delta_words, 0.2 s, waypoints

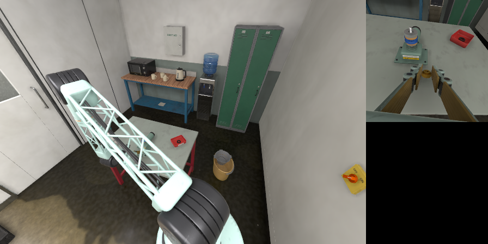R -336 925 754, 33 65 68, 90 -1 -43, 29. Camera 981, 0 62 79, 100 0 0

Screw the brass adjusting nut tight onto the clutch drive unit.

R left 13 up 1 away 7 tipnear 9 tipleft 5 close 10
